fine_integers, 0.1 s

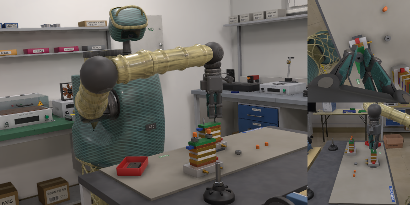R 546 53 150, 0 1 -100, 81 -59 -1, 18. Camera 1482 -972 410, -78 61 -15, 62 78 -6
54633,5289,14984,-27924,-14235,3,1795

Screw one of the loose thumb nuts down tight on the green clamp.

54650,5264,14567,-27924,-14236,7,0
